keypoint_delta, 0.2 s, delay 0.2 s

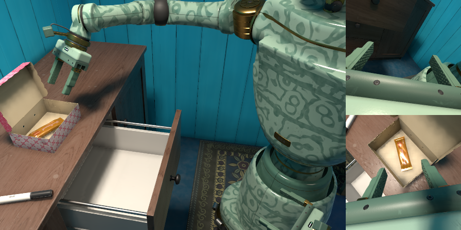R -330 452 709, -44 79 -43, -74 -5 67, 68. L 307 749 501, -71 7 70, 67 -21 71, 110. Camera 809, 0 62 78, 100 0 0

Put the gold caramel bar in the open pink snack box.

R521472523502500500502501499
